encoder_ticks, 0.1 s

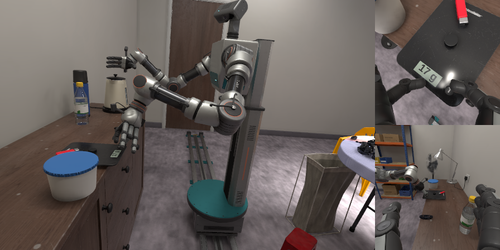R joints 49 8 -15 86 97 -78 38, 668 3 309, 0 100 -7, 99 1 11, 126, tips 0 -75 145, 23 74 147, 0 74 147, -23 74 147. L joints 16 53 -9 104 -152 90 -47, 560 520 43, 39 39 -83, 53 -84 -14, 37, tips 0 29 130, 23 -101 131, 0 -26 131, -23 -101 131. Torso joints 678. Camera 361 1258 372, -8 -95 -30, -100 5 8
2605,2140,1874,3029,3146,1157,2475,126,0,-75,145,23,74,147,0,74,147,-23,74,147,2233,2654,1946,3234,317,3071,1512,37,0,29,130,23,-101,131,0,-26,131,-23,-101,131,678

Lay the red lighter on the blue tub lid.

2605,2140,1874,3026,3146,1156,2472,126,0,-75,145,23,74,147,0,74,147,-23,74,147,2355,2628,1903,3114,350,3098,1466,37,0,28,129,23,-103,129,0,-26,131,-23,-103,129,679
